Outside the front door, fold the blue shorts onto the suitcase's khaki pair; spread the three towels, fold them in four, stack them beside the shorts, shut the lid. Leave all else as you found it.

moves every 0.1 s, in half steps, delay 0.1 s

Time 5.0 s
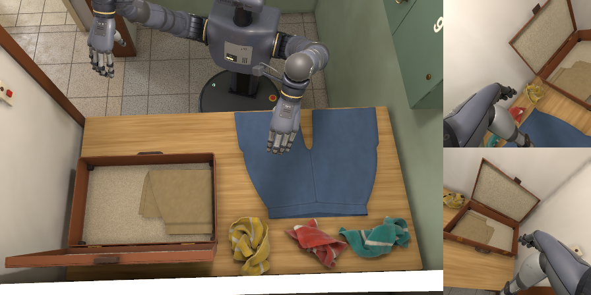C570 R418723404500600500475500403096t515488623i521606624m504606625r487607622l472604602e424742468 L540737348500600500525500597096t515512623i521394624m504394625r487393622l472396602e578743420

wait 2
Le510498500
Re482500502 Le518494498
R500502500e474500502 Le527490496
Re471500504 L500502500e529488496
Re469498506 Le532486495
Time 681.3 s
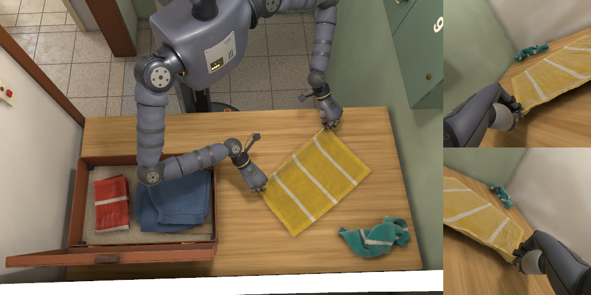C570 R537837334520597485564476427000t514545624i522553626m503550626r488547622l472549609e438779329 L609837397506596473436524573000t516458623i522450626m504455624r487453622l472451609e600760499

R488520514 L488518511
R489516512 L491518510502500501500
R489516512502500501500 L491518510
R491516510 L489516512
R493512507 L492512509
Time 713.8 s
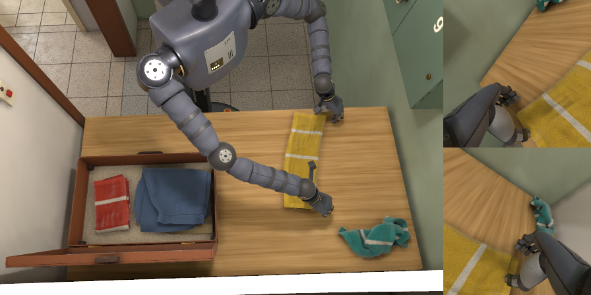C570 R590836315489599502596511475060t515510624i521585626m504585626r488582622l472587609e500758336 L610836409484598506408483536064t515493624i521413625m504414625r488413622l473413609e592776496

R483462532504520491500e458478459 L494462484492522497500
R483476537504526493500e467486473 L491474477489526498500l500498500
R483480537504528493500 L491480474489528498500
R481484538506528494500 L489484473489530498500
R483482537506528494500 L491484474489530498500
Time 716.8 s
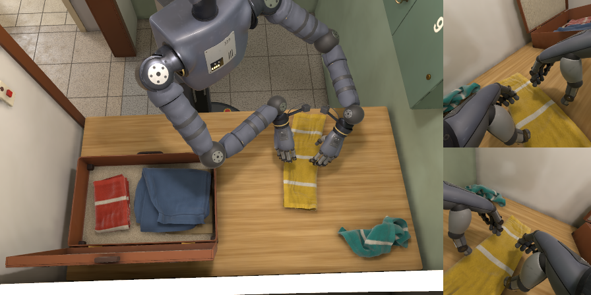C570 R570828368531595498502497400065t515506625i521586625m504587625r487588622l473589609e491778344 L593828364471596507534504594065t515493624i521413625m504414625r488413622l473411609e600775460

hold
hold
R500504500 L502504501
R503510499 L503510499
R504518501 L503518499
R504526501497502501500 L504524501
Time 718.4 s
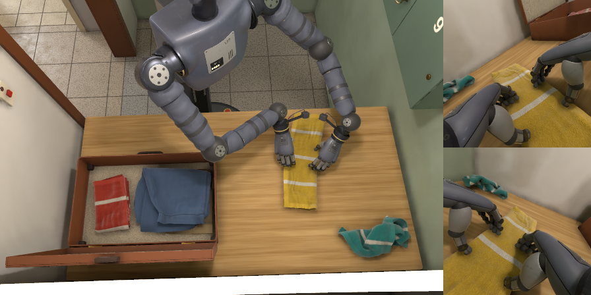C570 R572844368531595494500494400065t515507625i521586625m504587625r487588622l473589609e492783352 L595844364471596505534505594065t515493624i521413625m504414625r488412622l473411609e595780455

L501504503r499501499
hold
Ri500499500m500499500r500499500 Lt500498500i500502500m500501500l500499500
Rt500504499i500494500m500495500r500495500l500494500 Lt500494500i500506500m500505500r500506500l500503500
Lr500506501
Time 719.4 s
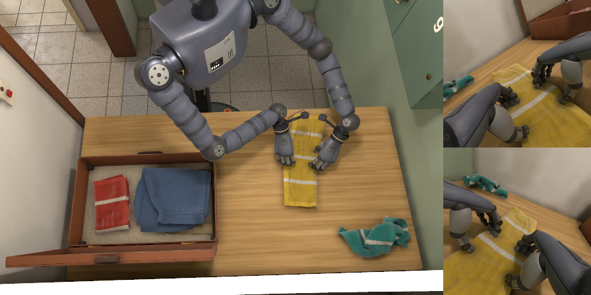C570 R572844368531595494500494400051t515513624i521577625m504580625r487580622l473578609e492784352 L595844364471596505535505594049t516486624i521423625m504421625r488418622l473418611e595780455

Rt500505500i500495500m500495500r500495500l500495500 Lt499496500i500504500m500505500r499505500
Ri500496500m500495500r500495500l500495500 Lt500496500i500504500m500505500
Rt499504500i500496500m500495500r500495500l500495500 Lt500496500i500504500m500505500r500505500
Rt499504500i500496500m500495500r500495500l500495500 Lt500496500i500504500m500505500r500505500
R500502500t499505500i500496500m500495500r500495500l500495500 Lt500496500i500504500m500505500r500505500
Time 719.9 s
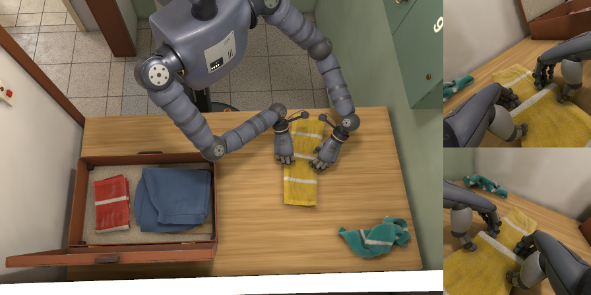C570 R572844368531595494500494400039t515518624i521570625m504574625r488573622l473570609e492784352 L595844364471596505535505594039t515482624i521429625m504427625r488423622l472410609e595780455

Rt500505500i500496500m500495500r500495500l500495500 Lt500496500i500504500m500505500r499505500
Rt500505500i500496500m500495500r500495500l500495500 Lt500496500i500504500m500505500r499505500
Rt500505500i500496500m500495500r500495500l500496500 Lt500496500i500504500m500506500r499505500
Rt500505500i500495500m500495500r500495500l500496500 Lt500496500i500504500m500506500r500505500
Rt500505500i500495500m500495500r500495500l500496500 Lt500495500i500504501m500506500r500505500
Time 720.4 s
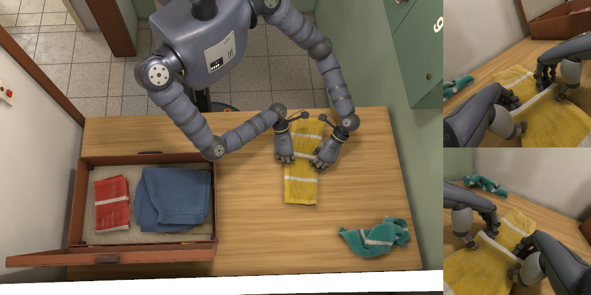C570 R572844368531595494500494400026t515524624i521564625m504567625r488565622l473562609e492784352 L595844364471596505535506594028t515477625i521435625m504433626r488429622l472410609e595780455

Rt500505500i500495500m500495500r500494500l500496500 Li500504500m500506499r500505500
Rt499506500i500495500m500495500r500494500l500495500 Lt499495500i500505500m500507499r500505500
Rt499506500i500495500m499495500r500494500l500495500 Lt499495500i500507500r500505500
Rt499506500i500494500m499494500r500494500l500495500 Lt499495500m500506500r500505500
Rt500507500i500494500m500494500r500494500l500495500 Lt500495500i500506500m500506500r499504500
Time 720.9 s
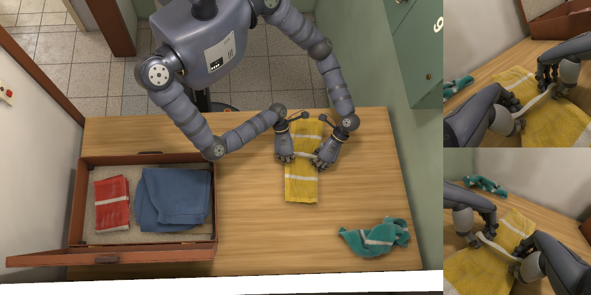C570 R572844368532595494500494400014t515530625i521557626m504561626r488557622l472555609e492784352 L595844364471596505535506594015t515472625i521442626m504440626r488435621l472410609e595780455

Rt500508499i500493499m500494499r500494499l500495500 Lt500494499i500507499m500506499r499505500
Rt500509499i500492498m500493499r500494499l500496500 Lt500493499i500508499m500507499r499505500
Rt500505499m500493499r500494500 Lt500493499i500508498m500507499r500505500
Ri499497499m500493499r500496500 Lt500498499m500507499r500505500
Rt501518495i499491497m500495498 Lt501487496i499508497m500505497r500509500
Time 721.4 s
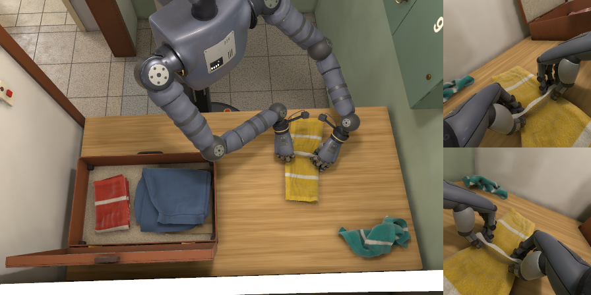C570 R572844368532595494500494400009t516531626i522554626m504555627r487549622l472549609e492784352 L595844364471596505535506594008t515470625i522448626m504446627r488441622l472410609e595780455

Rt503535486i498482493m501492495 Lt503469488i497517493m501509495r500512500l500501500
Rt506549474i497473487m501488492 Lt505455478i496524488m501512493l501502501
Rt506549472i496472486m501486492 Lt506454475i496526487m501513493r501508497
Lr502508496l500503501
Rt506548472 Lt506455474i496526486m500513493l500502500
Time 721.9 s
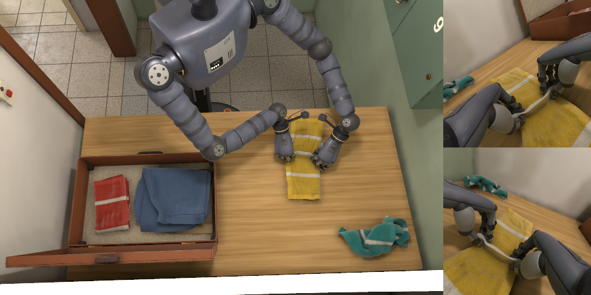C570 R572844368532595494500494400005t516535625i522553626m505555626r487547622l472549609e492784352 L595844364471596505535506594003t515467625i522450626m506448625r488452621l472412609e595780455

Lr501504498l500501500
Lt506455474i497527486
Ll500501500
Lt506455474
Lm498514493
Ll500501500
hold
Li496527485r500502499
hold
Ll500501500
hold
R498500499 L501502503
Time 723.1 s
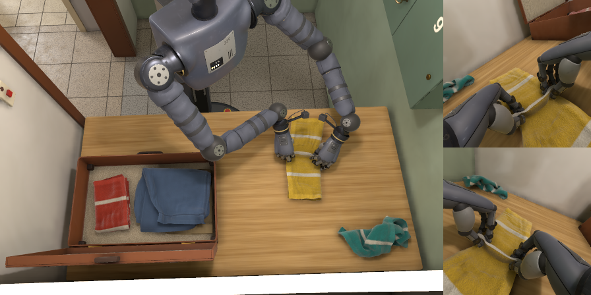C570 R572844368532595494500494400005t516535625i521554627m506555626r487547622l472549609e492784352 L595844364471596505534505594003t516466624i522449626m508448626r488454620l472416610e595780455

R498492499 L501494503
R498480499 L502482501
R500468500i497471485 L502468501e516484508
R499460502 L502460501r500502499
R497458501 L502460501
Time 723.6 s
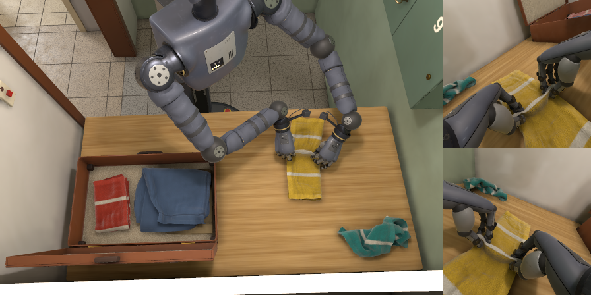C570 R572839368531595495500494400004t516535625i521554627m506555626r487547622l472549609e492783351 L595839364471596506534505594003t516466624i522449626m508448626r488455620l472417610e596779456

R498460499 L500460500
R498462499e508486488 L501460498
R500462500e508484488 L503460499
R500460500e507486490 L502460501
R499460502e506488492 L500458500
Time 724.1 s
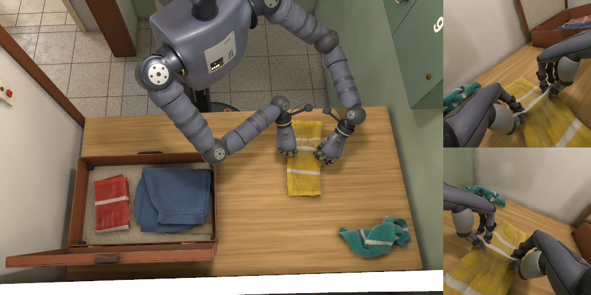C570 R572828368531595494500494400004t516535625i521554627m506555626r487547622l472549609e493780348 L595828364471596506534505594003t516466624i522449626m508448626r488455619l472417610e600775459

R497460501e506488492 L500458500
R498466499e507490493 L501464498
R500474500 L501474498
R500486500 L502484501
hold
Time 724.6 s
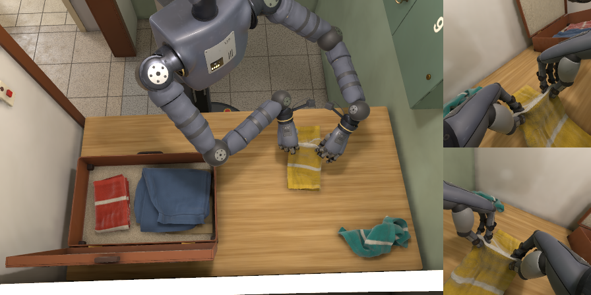C570 R572819368531595494500494400004t516535625i521554627m506555626r487547622l472549609e494777346 L595819364471596505534505594003t516466624i522449626m508448626r488455619l472417610e602772460

R497498501
hold
hold
Rt506549471i497470485m499484492
R500500500
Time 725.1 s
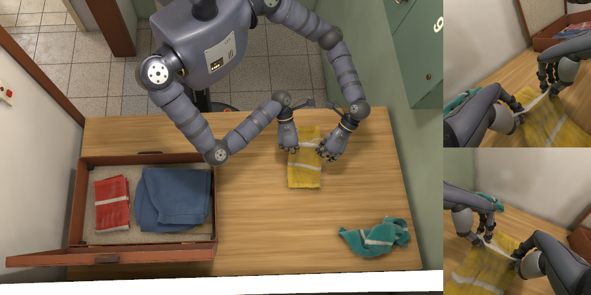C570 R572819368531595494500494400004t516535625i521554627m506555626r487547622l472549609e494777346 L595819364471596506534505594003t516466624i522449626m508448626r488455619l472417610e602772460

R500494500 L500494500
R498482499496500499500i497470484m503484492 L500482500496500502500
R497466498490498500500 L500466500491498503500
R496452499487498501500t506550471 L499450502488496504500
R496444499487496501500e518468488 L499442502488496504500
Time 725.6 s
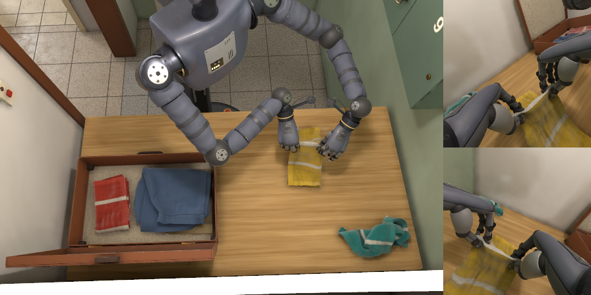C570 R572814367531595490501489401004t517535625i521554627m508555626r487547622l472549609e495775345 L595814364470595501533509594003t516466624i522449626m508448626r488455619l472417610e603771462

R497440498486496500500e537420467 L497440501487496505500
R494442494486494500500i496469484e545388458 L496440499487494505500
R491442489486492503500e535394463 L496442499488492507500
R489444488489488505500e517414471 L491444499490490508500
R489444488489486505500e508426474 L488444499492486509500
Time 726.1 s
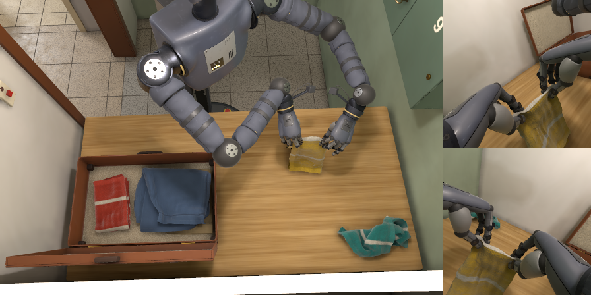C570 R570798365532593480507477403004t518536625i522554627m509555626r487547622l472549609e504755338 L594798364465593488527522594003t516466624i522449626m508448626r488455619l472417610e604768468

R484446484489486505500e498436474 L485448497492486509500
R480452479489486505500e486452471 L482454495492484509500
R476460472492482504500e471458464 L473460489493482507500
R470468465494480506500e456460454 L467468485494480506500
R466472460494478506500e446462451 L463472480496478507500
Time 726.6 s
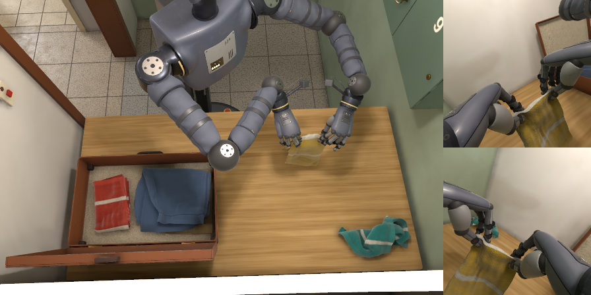C570 R565785360531592477523469408004t519536625i522554627m509555626r487547622l472549609e502739330 L588785362462589476511530595003t515465624i522448626m508447626r488455619l472417610e605766473

R465474459493478503500t503549471e439462451 L459476479496478507500
R463476458493478503500e435460456 L459476479496478507500
R463476458494478506500 L459476479496478507500
R465476459494478506500 L459476479496478507500
R465476459495478504500 L457478481496478507500
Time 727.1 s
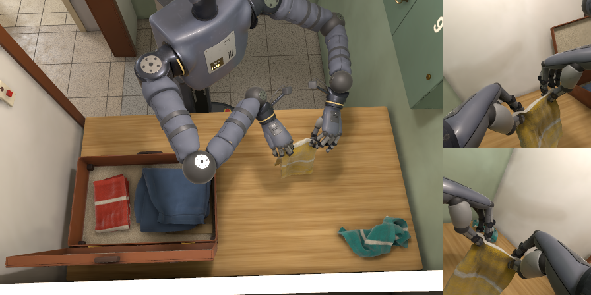C570 R556779348532592478542465416004t520536625i522554627m509555626r487547622l472549609e485728317 L578779356463586465489534594003t515465624i522448626m508447627r488455620l472417610e604768472

R462478460495480504500 L456478480496478507500
R461480462495480504500e412470477 L453480480497480505500
R460484463496480502500e409470482 L451482479497480505500e479530459
R457486466496482502500 L450486481497480505500t507457475e473530458
R456486468496482502500 L446486483498482503500e465536452
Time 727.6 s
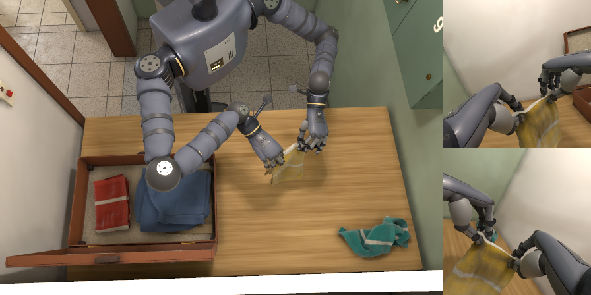C570 R545773338533592480558463428003t521536625i522554627m509554626r487547622l472549609e462721310 L565773350466583455470536588003t514465624i522448626m508446627r488455620l472417610e600775464

R455490467497482501500 L444490484498482503500e460540449
R455488467497484501500 L443488481496482502500
R455488467498484503500 L443488481496482502500
R456488468498482503500 L445488482496482502500
R455488470497482501500 L445490482498482503500
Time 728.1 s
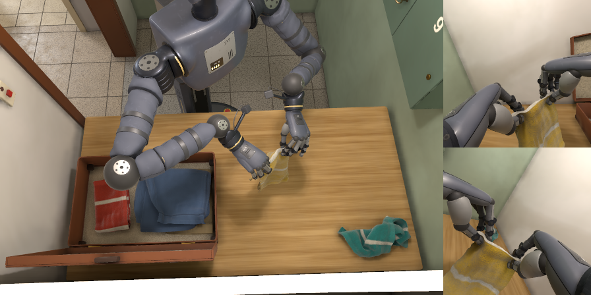C570 R533770329534593483570463439003t521536625i522554627m509554626r487547622l472549609e435718310 L551770345472580447454537581003t514464624i522448626m508446627r488455620l472417610e589785450

R455490470497484501500 L445490482498484503500
R456490468496484502500 L443488481496484502500
R456488468496482502500 L443490481496482502500
R456488468499482502500 L445490482498482503500
R455490467499482502500 L445490482498482503500e444504448
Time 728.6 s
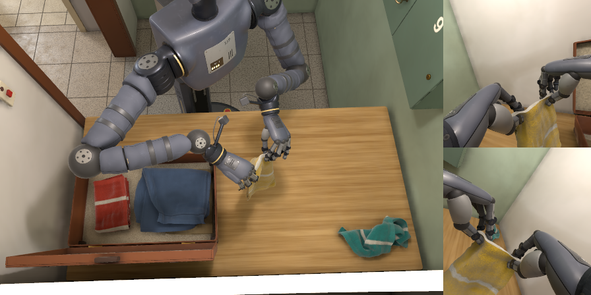C570 R521767321535593486580462452003t522536625i522554627m509553626r487547622l472549609e409719319 L536767339479578441441538571002t513464624i522448626m509446627r488454620l472417610e573791434

R455490467496484502500 L443488481495482504500
R461490471496486502500 L451490484496484502500e455494455
R471492478497488501500 L462492489499488502500e481484461
R483494486499492502500 L478494493499494502500e499482473
R494498494499496502500 L492496497499498502500e503492488
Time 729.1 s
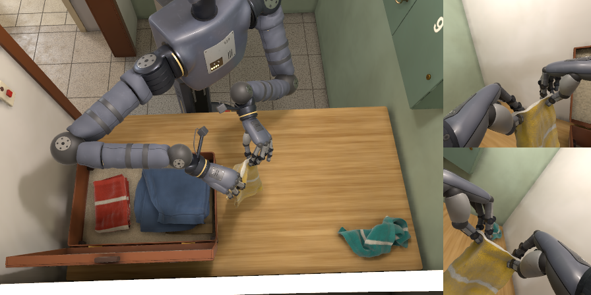C570 R511765314536592489585462464002t522536625i522554627m509553626r487547622l472549609e394723330 L523765334485576437431538561002t513464623i522448626m509445628r488454620l472417610e561790422

L501498503
hold
hold
hold
L502500501
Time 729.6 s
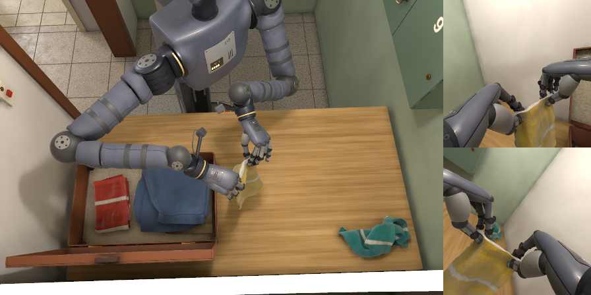C570 R511765314536593489586462465002t522536625i522554627m509553626r487547622l472549609e393724331 L522765334485576436430538561002t513464623i522448626m509445628r488454620l472417610e561789420

hold
hold
hold
hold
hold
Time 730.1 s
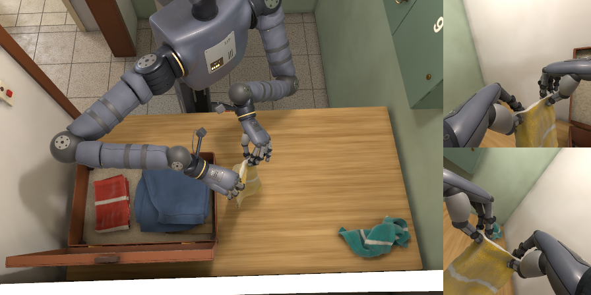C570 R511765314536593489586462465002t522536625i522554627m509553626r487547622l472549609e393724331 L523765334485576436430538561002t513464623i522448626m509445628r488454620l472417610e561789420

hold
hold
hold
hold
hold
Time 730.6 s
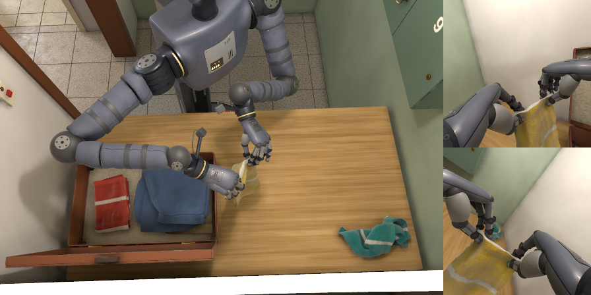C570 R511765314536593489586462465002t522536625i522554627m509553626r487547622l472549609e393724331 L523765334485576436430538561002t513464623i522448626m509445628r488454620l472417610e561789420

hold
hold
hold
hold
hold
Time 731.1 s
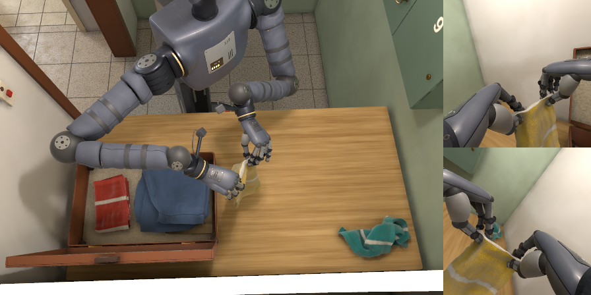C570 R511765314536593489586462465002t522536625i522554627m509553626r487547622l472549609e393724331 L523765334485576436430538561002t513464623i522448626m509445628r488454620l472417610e561789420

hold
hold
hold
Re500510500 Le502500501
hold
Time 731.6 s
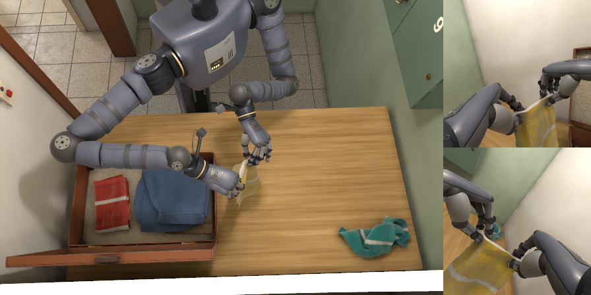C570 R511764314536593489586462465002t522536625i522554627m509553626r487547622l472549609e393724331 L523765334485576436430538561002t513464623i522448626m509445628r488454620l472417610e561789420

hold
Re499510502 Le502500501
hold
hold
hold
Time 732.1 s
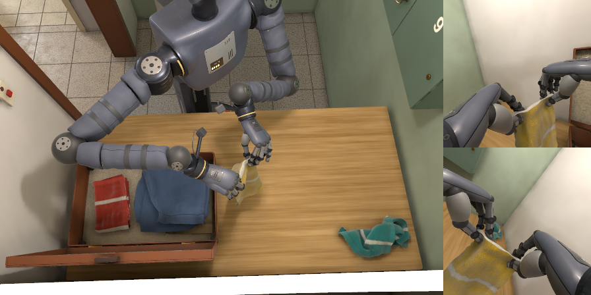C570 R511765314536593490586463465002t522536625i522554627m509553626r487547622l472549609e393726331 L523765334485576436430538561002t513464623i522448626m509445628r488454620l472417610e562789420

Re499510502 Le502500501
hold
hold
Re501508503
R500500500
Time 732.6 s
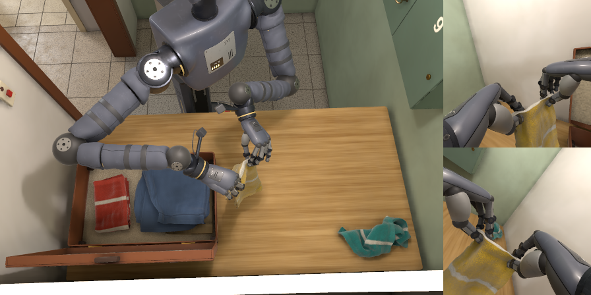C570 R511765314536593489586463465002t522536625i522554627m509553626r487547622l472549609e392727331 L523765334485576436430538561002t513464623i522448626m509445628r488454620l472417610e562789420

Re499514502 Le500502500
hold
Re499516502 Le499500504
hold
Re501518503
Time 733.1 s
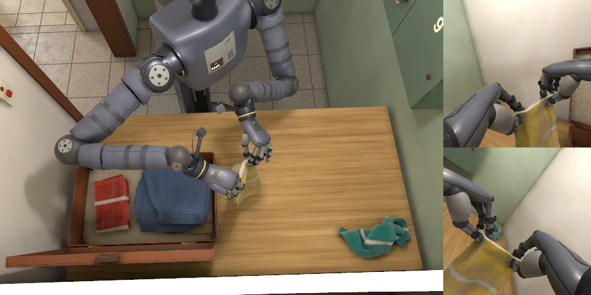C570 R511765314536593490586463465002t522536625i522554627m509553626r487547622l472549609e392730331 L523765334485576436430538561002t513464623i522448626m509445628r488454620l472417610e561789420

Re501526503
Re501528503
Re503530502
Re505542503
Re508554506
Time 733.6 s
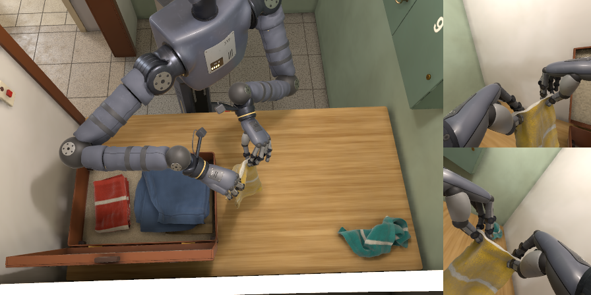C570 R511765314536593489586463465002t522536625i522554627m509553626r487547622l472549609e393737332 L523765334485576436430538561002t513464623i522448626m509445628r488454620l472417610e561789420

Re513566509
Re519578511
Re527584513
Re525566512
hold
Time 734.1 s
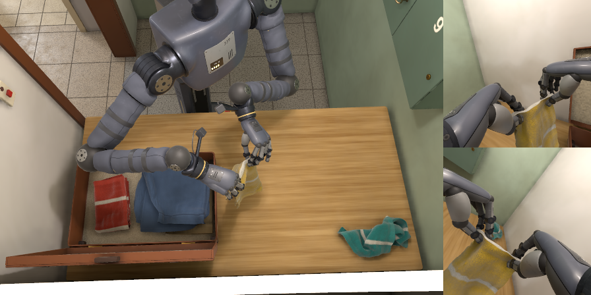C570 R511765314536593490586463465002t522536625i522554627m509553626r487547622l472549609e397755334 L523765334485576436430538561002t513464623i522448626m509445628r488454620l472417610e561789420

hold
hold
hold
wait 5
Re504508501
Re517536507
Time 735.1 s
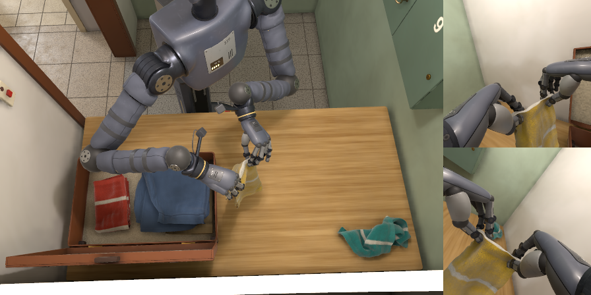C570 R511765314536593489586463465002t522536625i522554627m509553626r487547622l472549609e399759335 L523765334485576436430538561002t513464623i522448626m509445628r488454620l472417610e561789420

Re532562514
Re544570517
Re548570518
Re553566521
Re558562522
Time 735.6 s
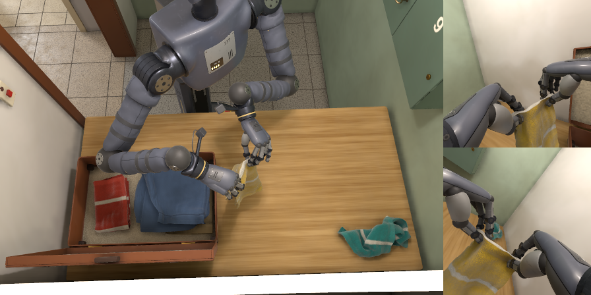C570 R511765314536593490586463465002t522536625i522554627m509553626r487547622l472549609e407774339 L523765334485576436430538561002t513464623i522448626m509445628r488454620l472417610e561789420

Re560558521
Re565554522
Re559544520
hold
hold
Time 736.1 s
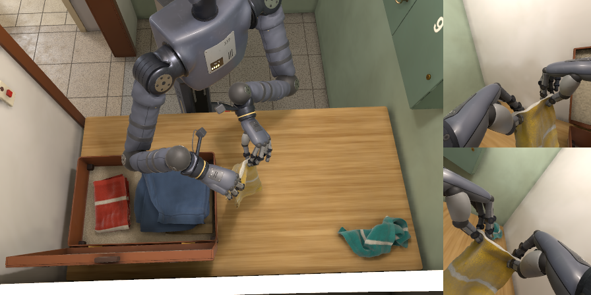C570 R511765314536593489586462465002t522536625i522554627m509553626r487547622l472549609e424789345 L523765334485576436430538561002t513464623i522448626m509445628r488454620l472417610e561789420

hold
hold
B500500497
B500500490
B499500480
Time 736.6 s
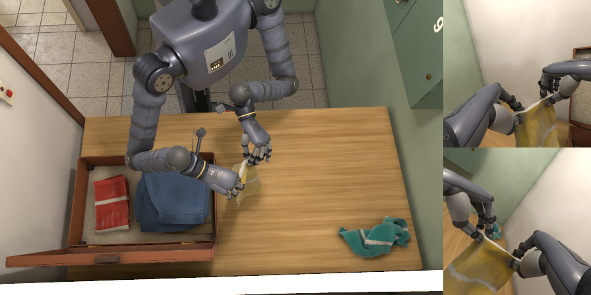C570 R511765314536593489586463465002t522536625i522554627m509553626r487547622l472549609e424789345 L522765334485576436430538561002t513464623i522448626m509445628r488454620l472417610e561789420

R497500498 L497498501 B498500470
B498500462
L496498502 B498500455
B498500448
R500500500 B497500441
